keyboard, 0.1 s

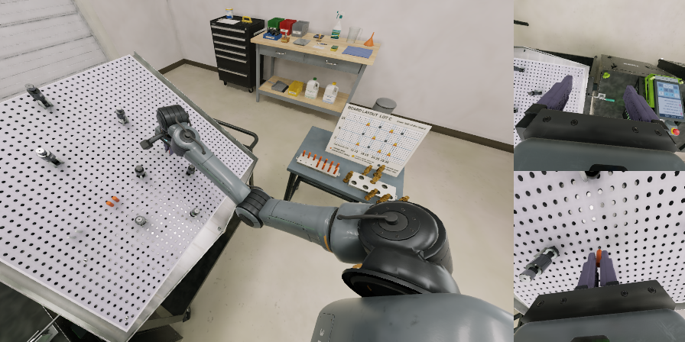R -339 481 480, -45 86 25, -75 -51 41, 10. L -325 272 -187, 0 100 0, -51 0 -86, 94. Base. Head -60 52. Camera 1610, 0 79 61, 100 0 0

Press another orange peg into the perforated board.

R> x10
